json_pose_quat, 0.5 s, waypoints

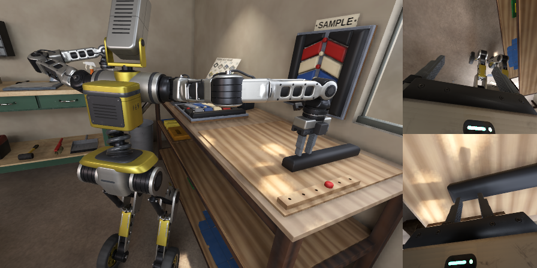R -51 -691 75, 0 0 -100, 57 -82 0, 36. L 301 296 158, 0 0 -100, 0 -100 0, 110. Base. Camera -680 -462 364, 90 18 -39, 21 -98 3
{"right": {"position": [-0.051, -0.691, 0.075], "rotation": [0.001, -0.954, -0.299, -0.003], "gripper": 0.036}, "left": {"position": [0.301, 0.296, 0.158], "rotation": [0.001, 1.000, 0.000, 0.000], "gripper": 0.110}, "base": [0.000, 0.000, 0.000]}

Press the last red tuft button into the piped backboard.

{"right": {"position": [-0.162, -0.737, 0.069], "rotation": [0.000, -0.954, -0.299, 0.000]}, "left": {"rotation": [0.000, 1.000, 0.000, 0.001]}}
